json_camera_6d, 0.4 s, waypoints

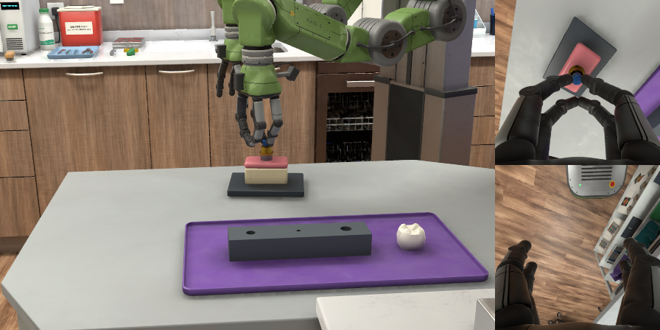R -24 -174 1638, 2 95 31, 46 27 -85, 126, tips 18 -74 147, 18 74 147, -18 74 147, -18 -74 147. L 22 -50 1259, 2 95 31, 47 27 -84, 10, tips 18 12 146, 18 -14 146, -18 -4 144, -18 7 144. Base. Camera 449, -1 -95 -31
{"right": {"position": [-0.024, -0.174, 1.638], "rotation": [0.888, -0.157, 0.433, 0.460, 0.269, -0.846], "gripper": 0.126, "thumb": [0.018, -0.074, 0.147], "index": [0.018, 0.074, 0.147], "middle": [-0.018, 0.074, 0.147], "ring": [-0.018, -0.074, 0.147]}, "left": {"position": [0.022, -0.050, 1.259], "rotation": [0.883, -0.162, 0.441, 0.469, 0.270, -0.841], "gripper": 0.010, "thumb": [0.018, 0.012, 0.146], "index": [0.018, -0.014, 0.146], "middle": [-0.018, -0.004, 0.144], "ring": [-0.018, 0.007, 0.144]}, "base": [0.000, 0.000, 0.000]}

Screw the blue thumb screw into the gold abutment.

{"right": {"position": [-0.024, -0.175, 1.638], "rotation": [0.888, -0.157, 0.432, 0.460, 0.269, -0.846], "gripper": 0.126, "thumb": [0.018, -0.074, 0.147], "index": [0.018, 0.074, 0.147], "middle": [-0.018, 0.074, 0.147], "ring": [-0.018, -0.074, 0.147]}, "left": {"position": [0.021, -0.055, 1.275], "rotation": [0.880, 0.134, -0.456, -0.475, 0.283, -0.833], "gripper": 0.000, "thumb": [0.018, -0.004, 0.139], "index": [0.018, 0.009, 0.135], "middle": [-0.018, 0.011, 0.135], "ring": [-0.018, -0.009, 0.136]}, "base": [0.000, 0.000, 0.000]}
